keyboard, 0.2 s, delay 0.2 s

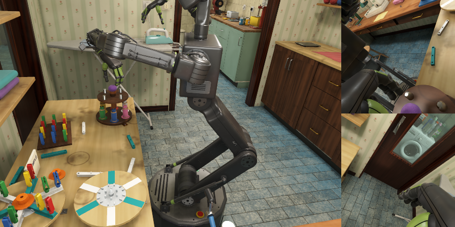R -94 230 1549, 0 100 0, -100 0 6, 96, tips 15 -12 123, 21 106 124, 4 106 125, -13 107 122, -28 104 102. L -263 454 1118, 0 100 0, -87 0 50, 55, tips 15 -12 125, 24 -81 126, 6 -81 125, -9 -40 66, -21 -39 60. Base. Camera 1437, 3 49 87, 100 -5 0

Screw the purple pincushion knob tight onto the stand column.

L> d3 r9 s20 q8 z25
